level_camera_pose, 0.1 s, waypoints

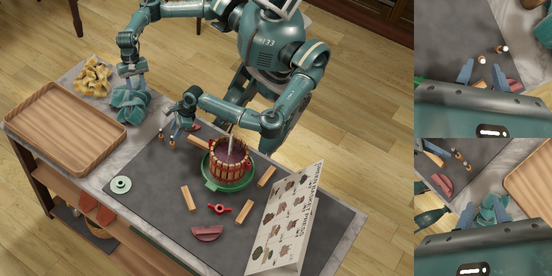R -222 1391 1275, 14 94 -32, -91 0 -41, 40. L -72 1486 1142, -34 94 -9, -23 1 97, 40. Base. Camera 1594, 3 80 60, 100 -4 0
R445848569514594468409500459040 L482872536466594491477501597040 B500500500

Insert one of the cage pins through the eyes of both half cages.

L481877535467594491476501597040 B499500500
